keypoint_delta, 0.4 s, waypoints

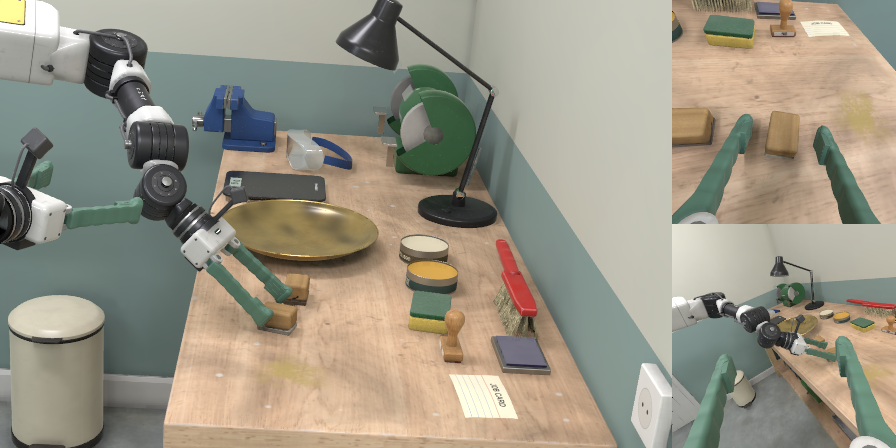R -283 471 1341, 38 13 92, 91 16 -39, 124. L -49 729 1608, 76 61 -22, -28 0 -96, 78. Camera 771, 3 34 94, 100 -8 0

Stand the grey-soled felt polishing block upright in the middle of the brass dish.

R500500500499500499499500499 L514516494498500496502500504
